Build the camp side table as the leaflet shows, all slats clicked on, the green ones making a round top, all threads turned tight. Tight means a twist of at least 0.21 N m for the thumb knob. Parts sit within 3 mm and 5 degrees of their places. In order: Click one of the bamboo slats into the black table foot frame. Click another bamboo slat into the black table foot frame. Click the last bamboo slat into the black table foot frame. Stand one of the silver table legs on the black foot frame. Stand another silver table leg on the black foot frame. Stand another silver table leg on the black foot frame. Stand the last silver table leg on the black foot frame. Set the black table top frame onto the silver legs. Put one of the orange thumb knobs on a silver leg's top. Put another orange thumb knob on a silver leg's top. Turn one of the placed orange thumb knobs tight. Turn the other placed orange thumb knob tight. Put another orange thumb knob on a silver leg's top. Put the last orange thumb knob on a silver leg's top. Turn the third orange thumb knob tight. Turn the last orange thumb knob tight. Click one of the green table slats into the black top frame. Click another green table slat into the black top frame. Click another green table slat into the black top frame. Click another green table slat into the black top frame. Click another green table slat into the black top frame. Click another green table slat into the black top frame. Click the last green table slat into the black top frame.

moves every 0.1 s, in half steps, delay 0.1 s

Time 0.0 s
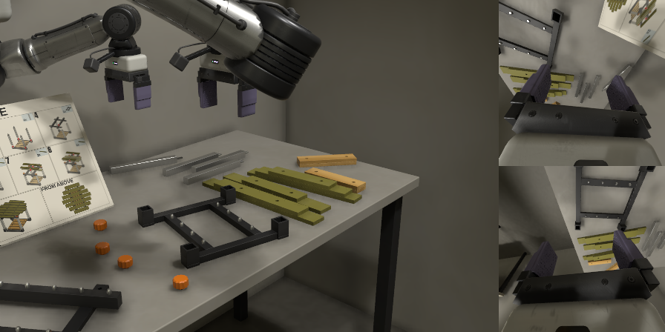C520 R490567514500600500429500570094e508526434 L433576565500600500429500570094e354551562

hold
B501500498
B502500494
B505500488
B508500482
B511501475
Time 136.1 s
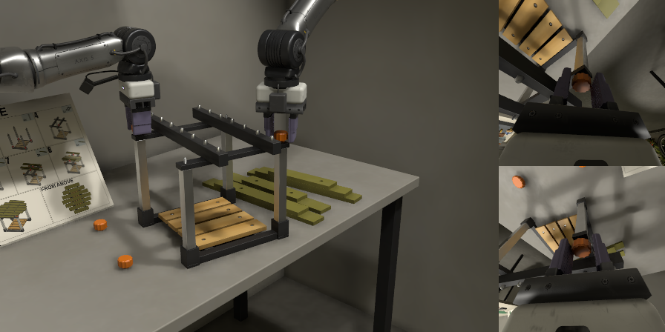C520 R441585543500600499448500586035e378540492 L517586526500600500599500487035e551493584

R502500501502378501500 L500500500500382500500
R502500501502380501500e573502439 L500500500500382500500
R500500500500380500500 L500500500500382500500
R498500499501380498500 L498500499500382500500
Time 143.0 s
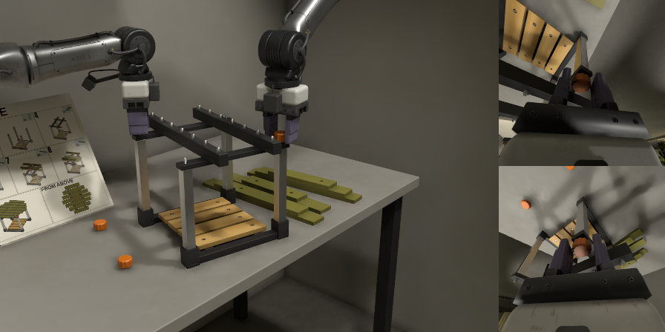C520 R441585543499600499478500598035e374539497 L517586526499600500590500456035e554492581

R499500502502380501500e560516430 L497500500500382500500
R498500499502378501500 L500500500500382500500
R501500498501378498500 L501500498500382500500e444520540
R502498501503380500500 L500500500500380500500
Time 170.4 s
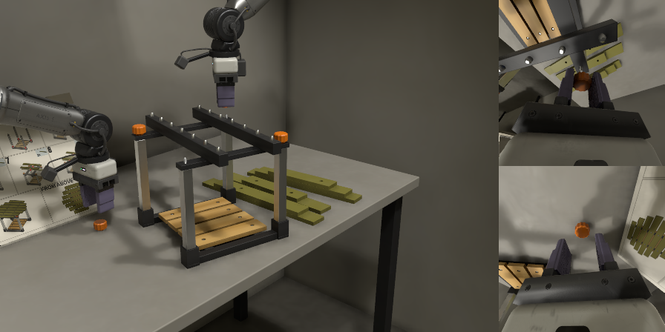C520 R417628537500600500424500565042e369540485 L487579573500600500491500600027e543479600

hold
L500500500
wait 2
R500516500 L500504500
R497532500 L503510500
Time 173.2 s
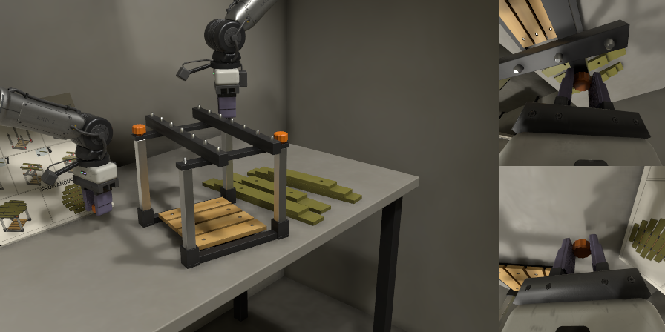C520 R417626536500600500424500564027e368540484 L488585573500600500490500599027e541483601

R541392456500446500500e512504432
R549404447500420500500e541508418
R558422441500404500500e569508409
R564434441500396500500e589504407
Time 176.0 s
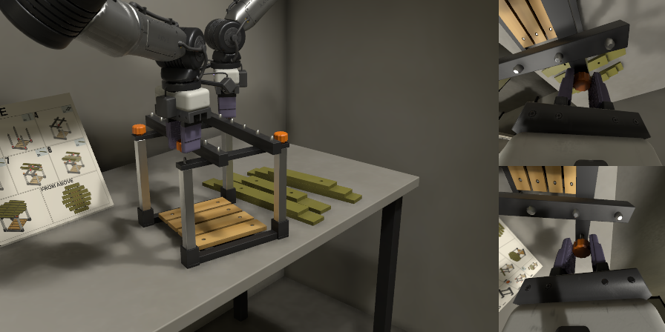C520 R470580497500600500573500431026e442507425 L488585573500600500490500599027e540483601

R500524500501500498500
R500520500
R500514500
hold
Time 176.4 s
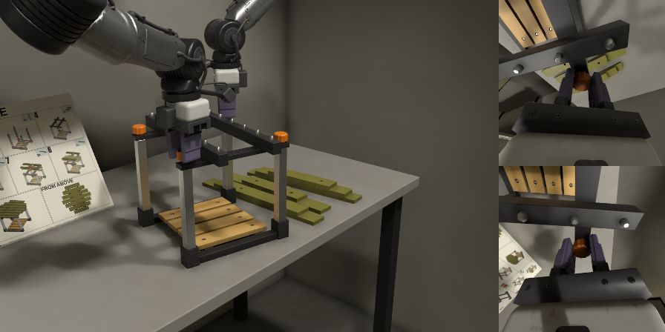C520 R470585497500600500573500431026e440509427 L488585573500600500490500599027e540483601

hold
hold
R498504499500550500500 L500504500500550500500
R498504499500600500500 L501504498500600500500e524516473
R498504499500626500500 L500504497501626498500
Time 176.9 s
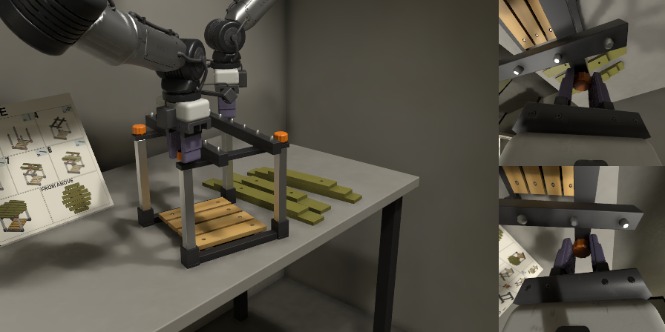C520 R471585497500600500565500424026e439511427 L488585573500600500501500600027e541483600

R499504502500628500500 L500504497501628498500
R499504502500628500500e427560533 L500504500503628500500
R500504500500628500500 L500504500502628501500
R500504500500628500500 L500504500501628498500
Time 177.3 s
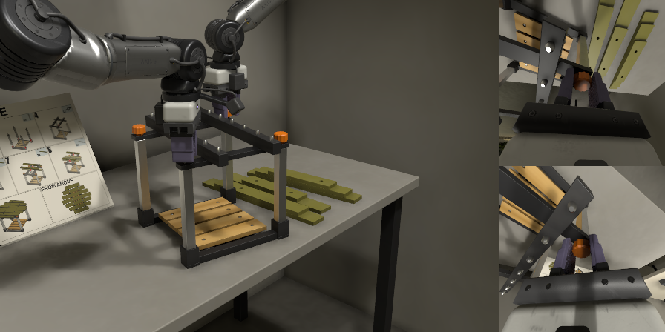C520 R471585497500600500482500402026e425523431 L488585572500600500578500563027e546486594

R500504500500628500500 L500504500501628498500e517516473
R499504502500630500500 L500504500501628498500
R500504500500630500500 L502504501501628498500
R500504500500628500500 L502504501501628498500
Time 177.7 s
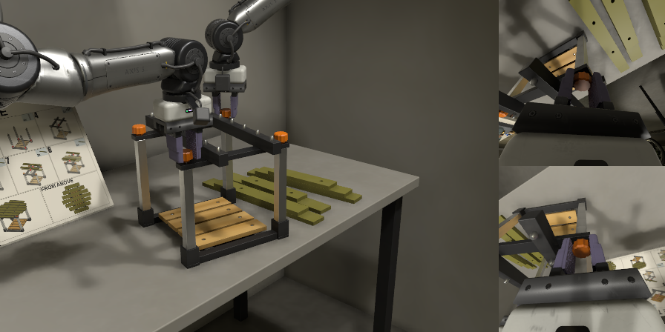C520 R471585497500600500412500453026e412533440 L487585572500600500598500479027e549488589

R500504500500628500500 L502504501501628498500
R500504500500628500500 L502504501501628498500
R500504500500630500500 L502502501501628498500
R500504500500628500500 L502502501500628500500e511514473
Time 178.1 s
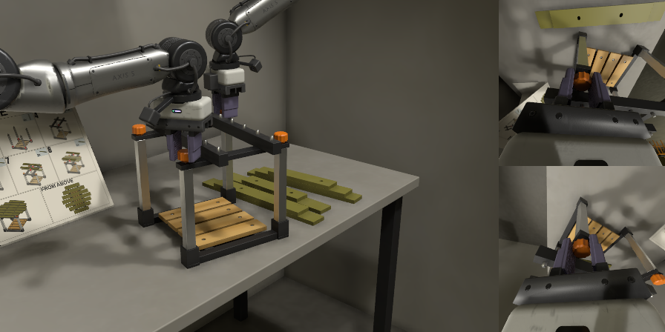C520 R471585497500600500408500539026e401539455 L487585573500600500545500411027e552490585

R500504500500628500500 L502502501500628500500
R500502500501628498500 L502502501500628500500
R500502500501630498500 L502502501500628500500
R500502500500628500500 L502502501500626500500
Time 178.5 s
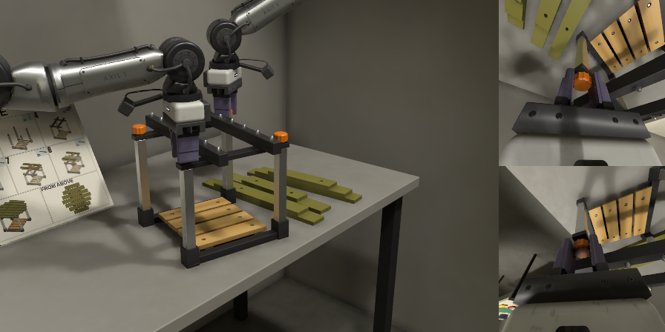C520 R471585497500600500463500593026e393542473 L487585573500600500468500405027e554492581

R500502500500630500500 L502502501501628498500e510516469
R500502500500630500500 L502502501501628498500
R498502499500628500500 L502502501500628500500
R498502499500626500500e501474594 L503502500500624500500
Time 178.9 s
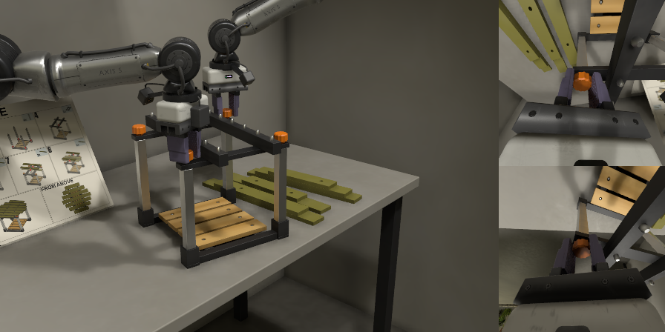C520 R471585497500600500559500581026e389540493 L487585573500600500403500476027e556495575

R498502499500624500500e502482561 L503502500501622498500
R498502499500622500500e501492527 L503502500501622498500
R498502499500622500500e499498507 L503502500501622498500
R498502499500624500500e499498502 L501502498501622498500e508522452
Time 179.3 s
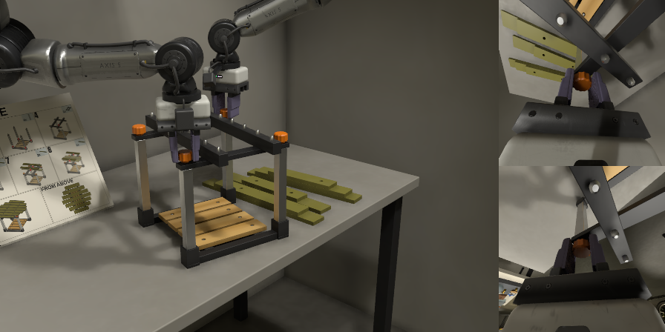C520 R470585497500600500600500507026e389536506 L488585573500600500418500558027e558498569

R500502500500622500500e498500499 L501502498501620498500
R500502500500622500500e499502494 L501502498500588500500
R499502502500620500500e500502497 L501502498500542500500
R499502502500590500500e498502496
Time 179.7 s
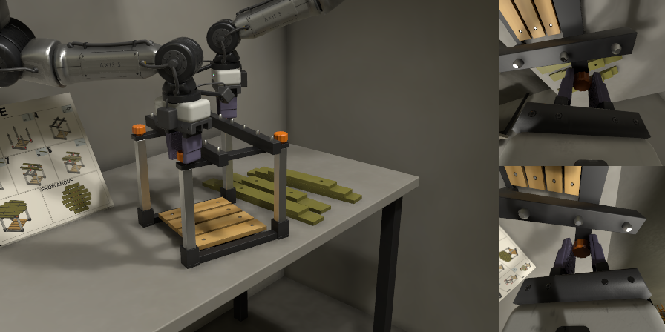C520 R470585497500600500577500437026e389536506 L488585573500600500478500598027e559502560

R499502502500546500500
R498502499
hold
R498502499500500500510 L500502500500498500510
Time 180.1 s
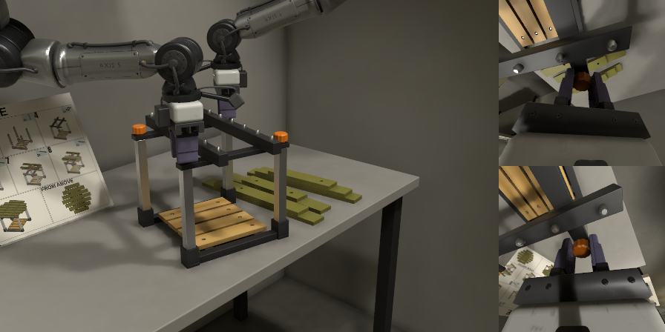C520 R470585497500600500536500407026e389536506 L488585573500600500488500599027e559502560

R500502500500500500509 L500502500500498500508
hold
hold
hold
hold
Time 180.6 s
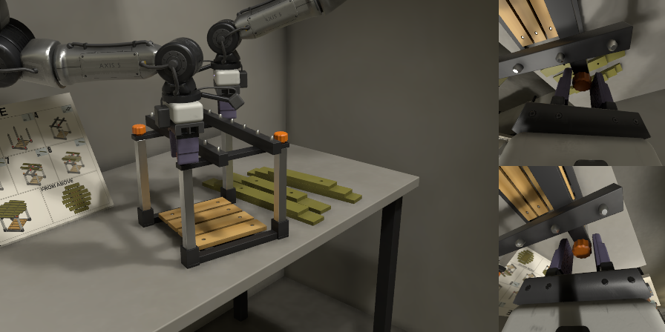C520 R470586497500600500535500406035e389536506 L488585573500600500487500599033e559502560

hold
R500500500500470500500 L500500500500470500500
R500500500500424500500e495520439 L499500502500424500500
R500500497500392500500 L500500503500390500500
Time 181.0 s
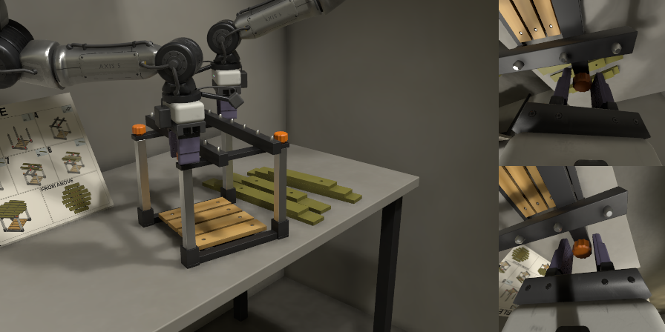C520 R470586497500600500548500412035e389537505 L488586573500600500473500596035e559502560

R500500497500382500500e502524403 L499500502498380499500
R500500500502382501500 L499500502498380499500
R500500500502382501500e514512403 L499500502500378500500
R500500500503380500500 L500498500500378500500
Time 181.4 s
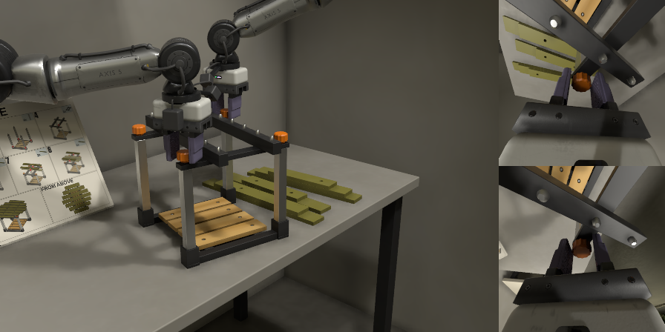C520 R470586497500600500597500476035e389542487 L487586573500600500410500544035e558498570

R501500498501380498500 L500500500498378499500
R501500498501382498500e529498410 L497500500498378499500e491490524
R502500501500382500500 L499500502500380500500
R503500500500382500500 L500500497497378500500
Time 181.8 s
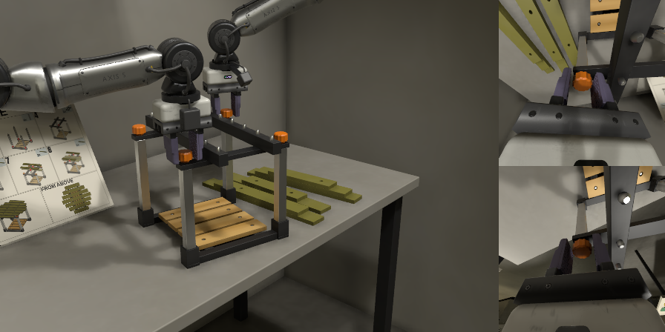C520 R470586497500600500583500556035e394542469 L487586573501600500408501460035e556495576

R502500501502382501500e543482419 L498500499498378499500
R500500500502382501500 L498500499500378500500
R501500498500380500500 L501500496500378500500
R502500501500382500500 L501500498498378499500
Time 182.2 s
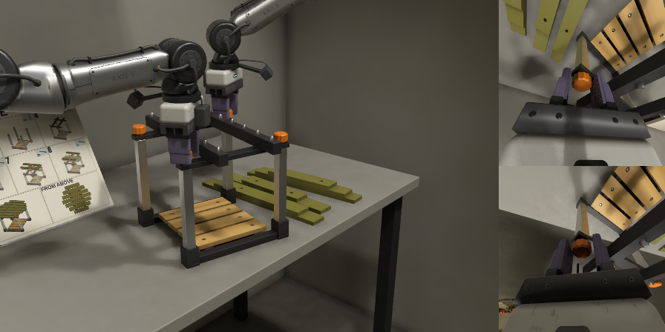C520 R471586497500600500513500599035e402539452 L487586573500600500470500405035e554493581

R500500503502382501500e556464435 L499500502498378499500
R500498500502382501500 L500500500497378500500
R501498498500382500500 L503500497499378502500e493490515
R502500501501382498500 L501500498500380500500
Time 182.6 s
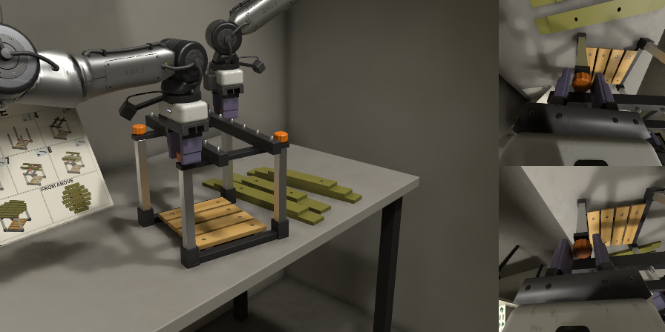C520 R470586497500600500443500582035e413532439 L487586573500600500544500410035e551491586

R502500501501380498500 L501500498500378500500
R500500500500380500500 L500500500500378500500
R499498502500382500500 L502500501500378500500
R500500500502382501500 L502500501498378499500
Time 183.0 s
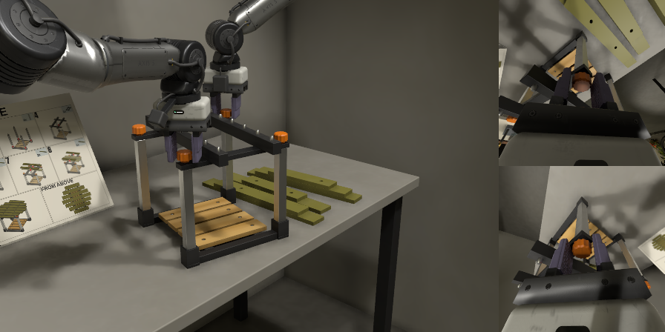C520 R470586497500600500400500501035e425523431 L488586572500600500599500485035e549488590

R498500499502382501483e551456485 L500500500498378499483e488490518
R500500500500410500500e529476493 L500500500500408500500
R500500500500456500500 L500500500500456500500
hold
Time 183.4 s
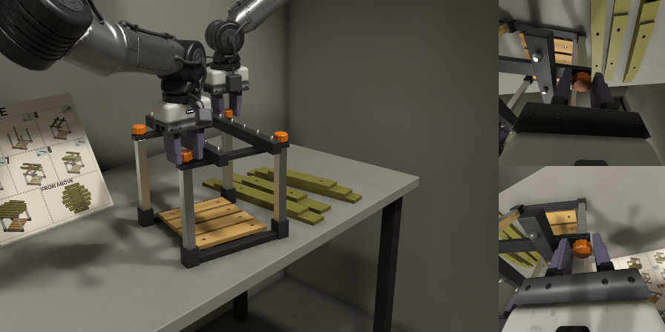C520 R470586497500600500423500436035e435514427 L488586572500600500584500554028e547487593

R500498500
L502498501500500500500
hold
R502498501500530500500 L500500500500530500500
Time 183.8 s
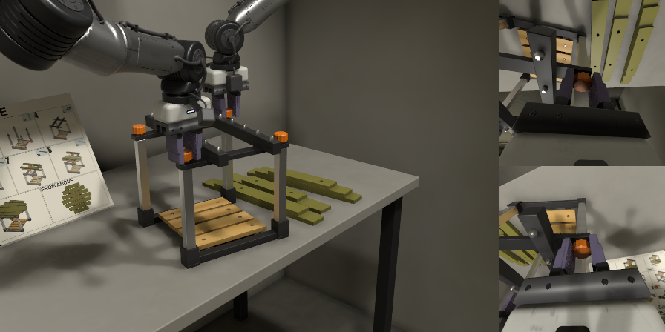C520 R470586497500600501424500435027e436514427 L488586572500600500583499555027e546487594

R502498501500574500500 L500500500500576500500
R500498500500608500500 L500500500500610500500
R500498500500618500500 L500500500500620500500
R500500500500618500500 L500500500500622500500
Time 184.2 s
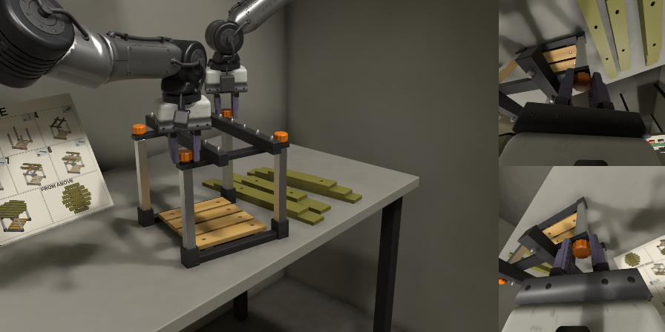C520 R470586497500600501401500484027e429520429 L488586572500600500600500504027e548488592

R502500501500618500500 L500500500503622500500
R502498501499620502500 L500500500503622500500e514514473
R500498500499620502500 L499500502500622500500
R500498500500618500500 L499500502500622500500
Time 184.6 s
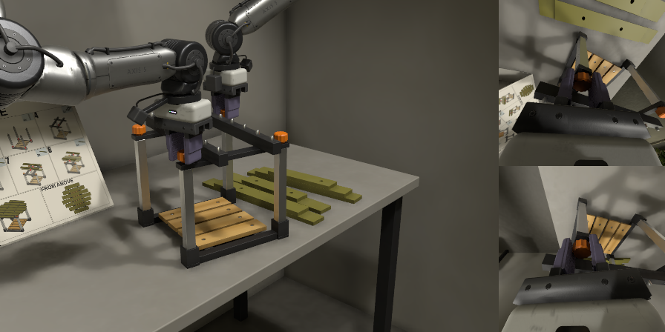C520 R471586497500600500416500554027e416530437 L487586572500600500575500434027e551490587

R500498500500618500500 L499500502501622498500
R500498500500618500500e449530562 L499500502503622500500
R500498500500618500500 L500500503503622500500
R500498500500618500500 L502500501502622501500
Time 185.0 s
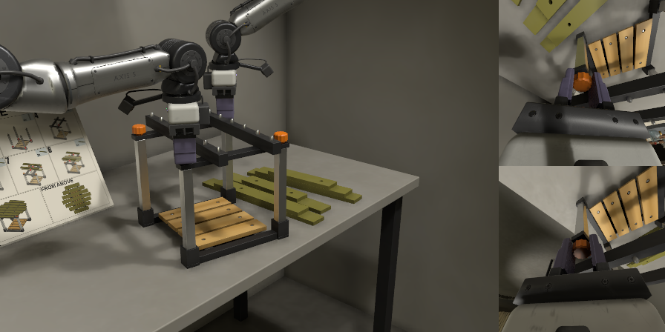C520 R470586497500600500495500600027e404538449 L487586573500600500488500401027e553492583

R500498500500620500500e459520575 L502500501502622501500
R500498500500618500500 L502500501501622498500
R500498500500618500500 L502500501501622498500e511514470
R500498500500620500500 L502500501501622498500
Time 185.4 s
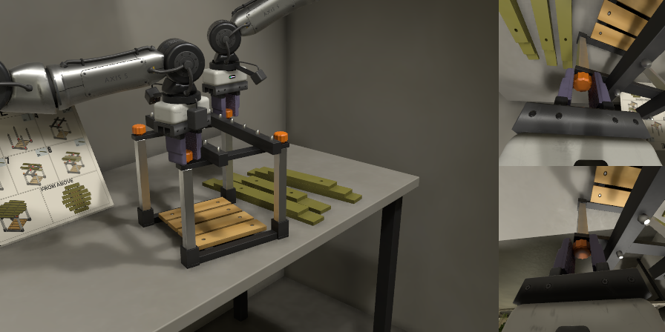C520 R470586497500600500571500570027e395542464 L487586573500600499417500444027e555494579

R500498500500618500500 L503500500501620498500
R502498501500618500500e482496589 L503500500501622498500
R502498501500618500500 L503500500501622498500
R502498501500618500500 L503500500501622498500e509518461
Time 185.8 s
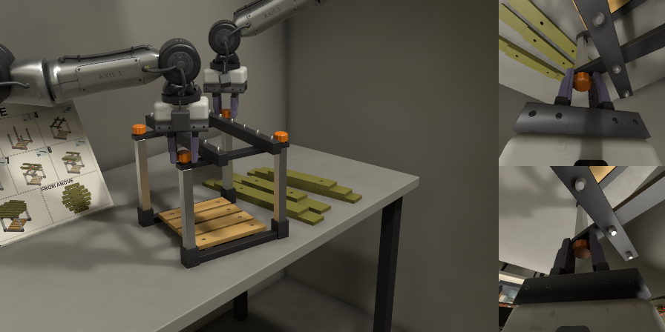C520 R470586497500600500600500493027e390542483 L487586573500600500404500527027e557496573

R500498503500618500500e498478591 L503500500501620498500
R500498500500618500500 L501500498501620498500
R500498500500618500500e506478572 L501500498501622498500
R499498502499588502500e505488538 L501500498501592498500
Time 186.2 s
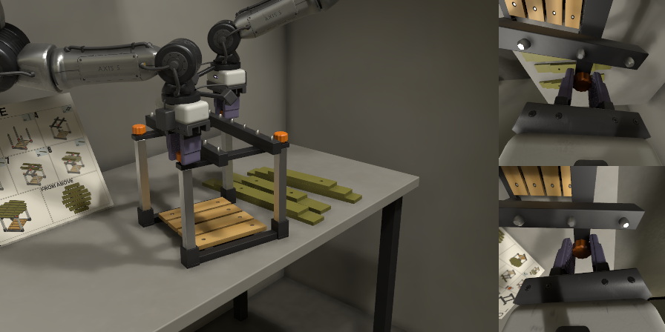C520 R470586497500600500562500421027e389538502 L488586573500600500457500590027e559500564

R500498500500544500500 L501500498500546500500
L500498500500512500500
hold
R502498501500498500510 L500498500500500500510
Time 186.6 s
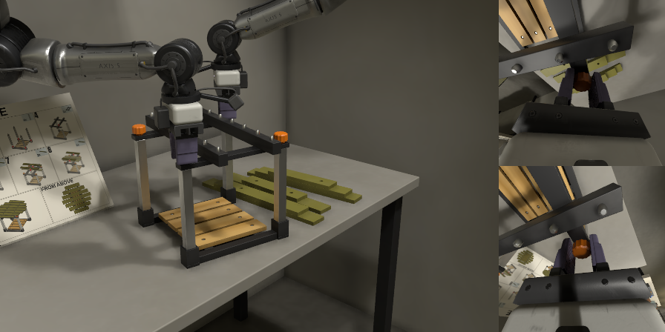C520 R470586497500600500535500406027e389536507 L488586573500600500487500599027e559502560

R502498501500498500508 L500500500500500500508
hold
hold
hold
R500500500500472500500 L500500500500470500500
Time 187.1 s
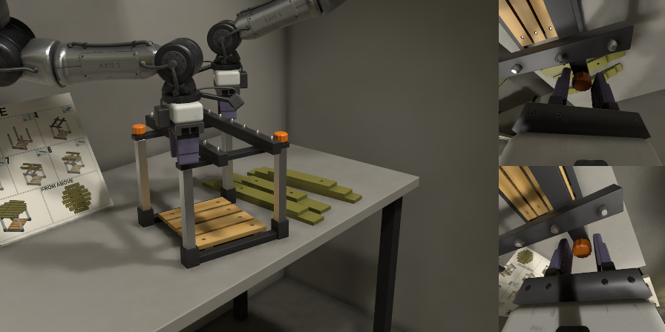C520 R470586497500600500536500407037e389536507 L488586573500600500487500599037e559502560

R500500500500426500500e495520439 L499498502500422500500
R500500497500392500500 L499498502500390500500
R500500497500382500500e500524402 L499500502498380499500
R500500500500382500500 L499500502498380499500
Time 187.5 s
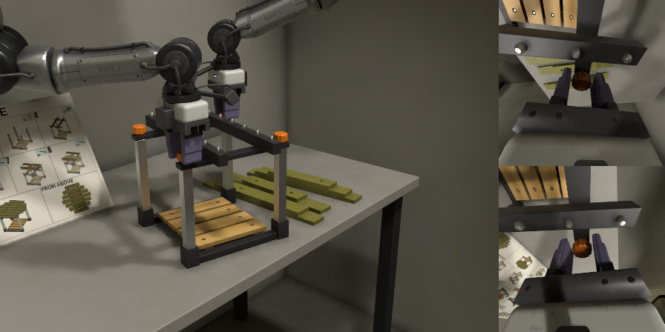C520 R470586497500600500572500431035e389539497 L488586573500600500445500584035e559499565

R500502500500382500500 L499500502500378500500
R500502500502380501500e519508404 L498500499499378502500
R501500498502382501500 L498500499498378499500
R501500498502382501500 L498500499498378499500e491492524
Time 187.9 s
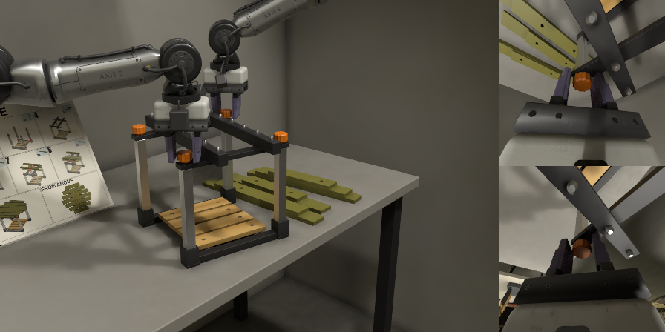C520 R470586497500600500600500497035e391542478 L488586573500600501403500524035e557496573

R499500502503382500500 L499500502500378500500
R500500500501382498500e537488414 L500500500499378502500
R503498500501382498500 L498498499498378499500
R503500500500382500500 L500500497498380499500
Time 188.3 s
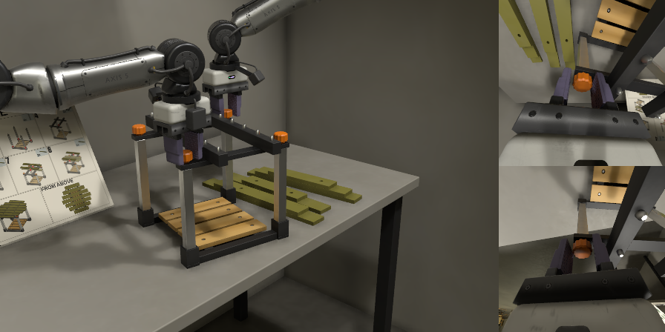C520 R470586497500600500561500579035e397541460 L487586573500600500426500433035e555494578

R502500501502380501500 L498500499500380500500
R500500500500382500500e554468431 L500500500500378500500
R502498501500382500500 L501500498500378500500
R500498500500382500500 L501500498498378499500
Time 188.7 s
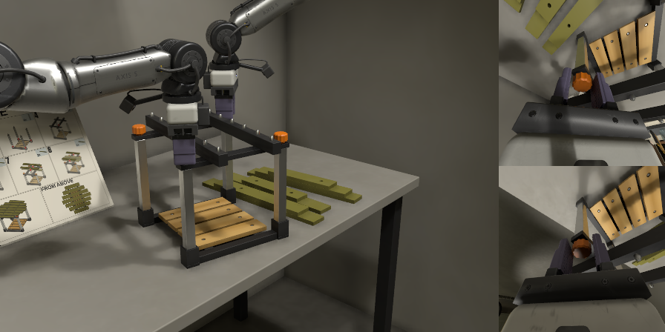C520 R471586497500600500482500598035e407536446 L487586573500600500502500400035e552492583

R502500501502382501500 L501500498498378499500e492492516
R500500500502382501500 L500498500498378499500
R500498500500380500500 L503500497498378499500
R499498502501380498500e566448461 L502500501499378502500
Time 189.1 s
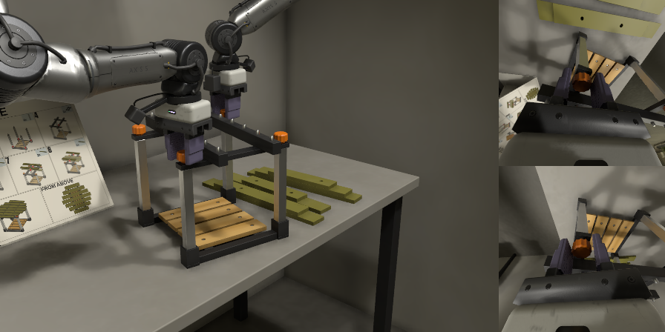C520 R471586497500600500415500552035e419528435 L487586572501600500577499436035e550490587

R500500503502382501500 L500500500499380502500
R501500498500382500500 L503500500500380500500
R500500500500382500484e544460487 L502500501500378500483
R498500499500412500500e521480494 L500500503500408500500
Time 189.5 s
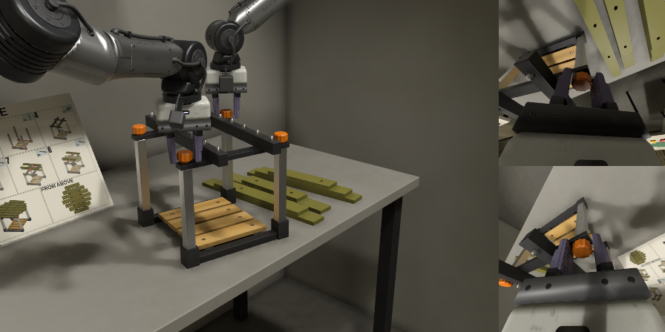C520 R471586497500600500404500470035e432517428 L488586572500600500599500517035e548487592

R500500500502456501500 L499500502500454500500
hold
hold
hold
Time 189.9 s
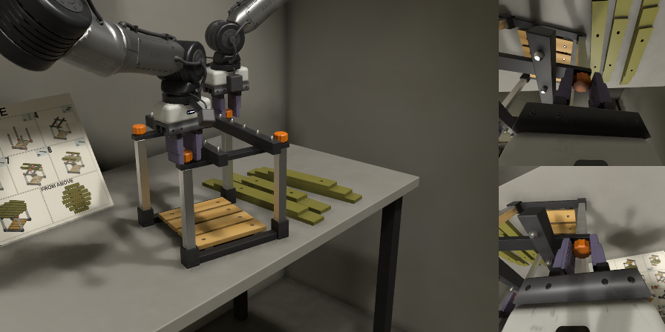C520 R470586497500600501424500435027e435514427 L488586572500600500583500556027e546486594

hold
R502498501500530500500 L500500500500530500500
R502498501500574500500 L500500500500576500500
R502498501500608500500 L498500499500610500500e517512475
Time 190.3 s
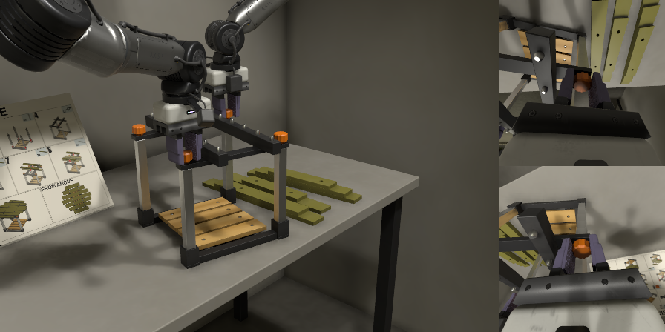C520 R470586497500600500420500441027e434515428 L488586572500600500587500550027e546486594

R500498500500618500500 L498500499500620500500
R500498500500618500500 L498500499500622500500
R500498500500618500500 L500500500500622500500
R500498500500620500500 L500500500502622501500
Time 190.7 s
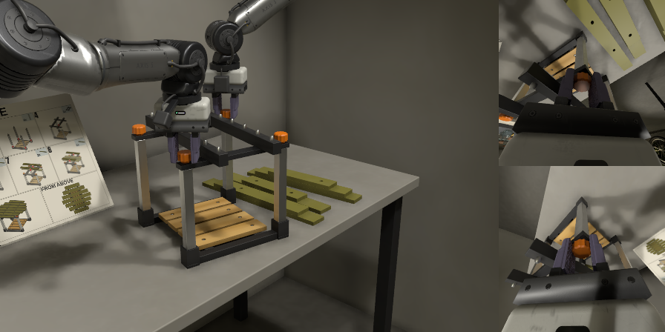C520 R471586497500600500401500515027e422525433 L487586572501600500596499472027e549489589

R500498500500620500500 L499500502503622500500
R500498500500618500500 L499500502501622498500
R500498500500618500500e448534558 L499500502500622500500e513512475
R500498500500618500500 L499500502502622501500
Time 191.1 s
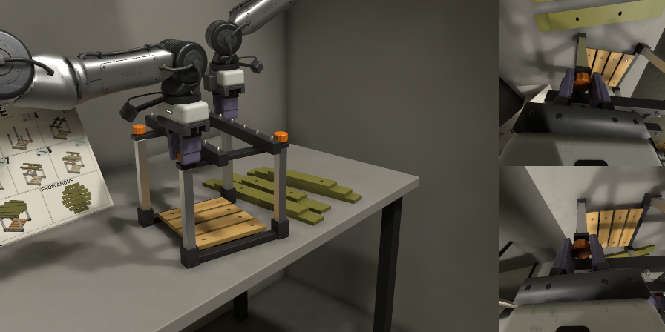C520 R471586497500600500437500578027e409535443 L487586572501600500550500414027e551491586

R500498500502618501500 L500500503502622501500
R500498500502618501500 L500500503503620500500
R500498500500618500500e459518575 L500500503503622500500
R500498500500618500500 L500500503503622500500
